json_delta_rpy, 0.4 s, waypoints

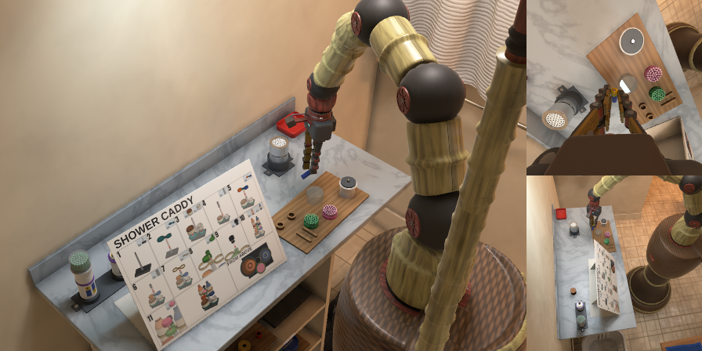R 469 -415 108, 3 5 -100, -69 72 1, 13. Base. Camera -72 898 1370, 35 -65 -68, -88 -47 1

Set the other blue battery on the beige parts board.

{"arm": {"position": {"x": -4.9, "y": -48.2, "z": -22.6}, "rotation": {"roll": 13.7, "pitch": -14.2, "yaw": 15.7}, "grip": 0.00}, "base": {"forward": 0.3, "left": 0.2, "turn_left": 0.0}}
